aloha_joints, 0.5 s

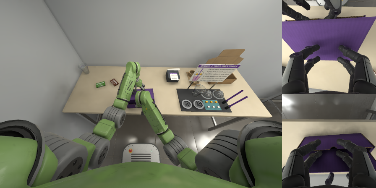R joints -33 -22 50 84 130 120 79, 447 -12 87, 30 0 -95, -1 100 0, 40, tips 18 -28 146, 18 28 146, -18 27 146, -18 -28 146. L joints -17 13 42 56 130 141 54, 553 28 128, 0 -9 -100, 0 100 -9, 49, tips 19 33 147, 18 -33 147, -18 -33 146, -18 33 146. Torso joints 749. Base. Head 0 57. Camera 103 0 782, 54 0 -84, 0 -100 0
[-0.304, 0.226, 0.730, 0.985, 2.270, 2.465, 0.944, 0.39, 0.019, 0.033, 0.147, 0.018, -0.033, 0.147, -0.018, -0.033, 0.146, -0.018, 0.033, 0.146, -0.570, -0.381, 0.868, 1.468, 2.265, 2.091, 1.381, 0.32, 0.018, -0.028, 0.146, 0.018, 0.028, 0.146, -0.018, 0.027, 0.146, -0.018, -0.028, 0.146, 0.749, 0.000, 0.000, 0.000, 0.001, 0.995]

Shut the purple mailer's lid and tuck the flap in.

[-0.306, 0.204, 0.703, 1.014, 2.299, 2.433, 0.975, 0.40, 0.019, 0.033, 0.147, 0.018, -0.033, 0.147, -0.018, -0.033, 0.146, -0.018, 0.032, 0.146, -0.631, -0.494, 0.906, 1.574, 2.217, 2.147, 1.403, 0.32, 0.018, -0.029, 0.146, 0.018, 0.028, 0.146, -0.018, 0.029, 0.147, -0.018, -0.028, 0.147, 0.749, 0.000, 0.000, 0.000, 0.002, 0.995]
